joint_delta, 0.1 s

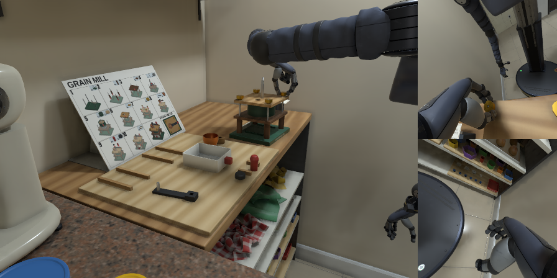R joints -24 12 -7 50 26 -10 -13, 96 -290 488, -37 0 -93, 93 0 -37, 60, tips 15 9 125, 21 84 126, 4 85 125, -12 85 122, -28 87 109. L joints 81 11 -80 61 115 -90 -86, 529 -12 1069, 0 0 -100, 71 70 0, 20, tips 17 -29 124, 24 -63 125, 6 -65 125, -10 -42 56, -22 -41 51. Torso joints 799. Camera -155 956 1308, 71 -61 -35, -65 -76 -1

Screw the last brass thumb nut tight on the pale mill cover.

R500500500500500500500499t500500500i500499500m500499500r500500500l500500500 L503483499476501476470501t500501500i500498500m500498500r500501501l501501501
